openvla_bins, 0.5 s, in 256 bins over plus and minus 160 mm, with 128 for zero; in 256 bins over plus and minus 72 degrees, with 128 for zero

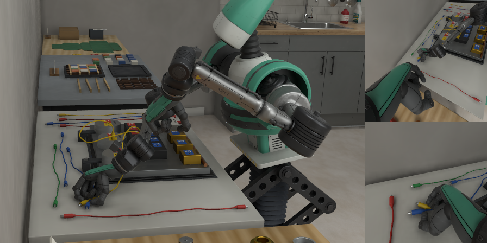R -270 235 1554, -28 94 -21, -88 -17 44, 11, tips 17 28 106, 17 66 108, 6 43 75, -10 41 67, -21 39 59. L -19 31 1358, 34 81 48, 87 -8 -49, 11, tips 17 -28 107, 18 -66 108, 6 -43 74, -10 -40 66, -21 -39 59. Base. Camera 680, 4 -96 -29

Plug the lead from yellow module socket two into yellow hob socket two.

128 128 128 128 128 128 11 129 132 128 128 123 127 128 128 128 128 128 127 128 128 128 128 128 128 128 128 128 31 128 128 128 128 128 128 128 128 128 128 128 128 128 128 128 128 128 128
